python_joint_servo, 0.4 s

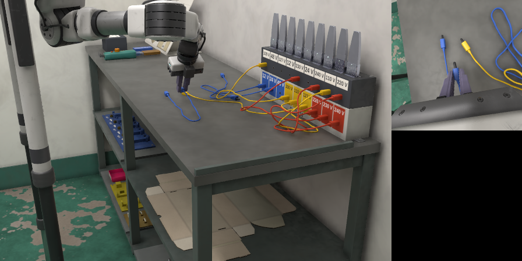R joints 65 97 -101 127 101 -54 -30, 625 77 52, 3 42 -91, 100 -6 0, 13. Torso joints 620. Base. Camera 22 -1338 489, 39 85 -36, 91 -42 -1
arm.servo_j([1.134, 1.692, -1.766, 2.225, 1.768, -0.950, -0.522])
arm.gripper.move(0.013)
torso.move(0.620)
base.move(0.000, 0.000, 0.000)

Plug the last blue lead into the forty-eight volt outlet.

arm.servo_j([1.238, 1.854, -1.608, 2.216, 1.839, -0.941, -0.149])
arm.gripper.move(0.000)
